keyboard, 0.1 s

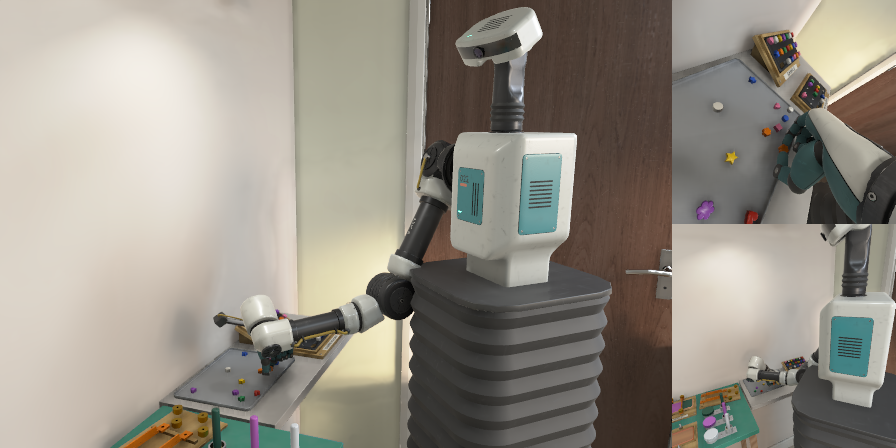R -162 605 1186, 1 100 3, 20 -4 98, 3, tips 17 33 106, 18 58 108, 7 43 70, -10 40 62, -22 39 56. Base. Camera 1445, 0 19 98, 100 0 0

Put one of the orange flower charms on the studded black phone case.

> d4 r5 w10 q3 x2
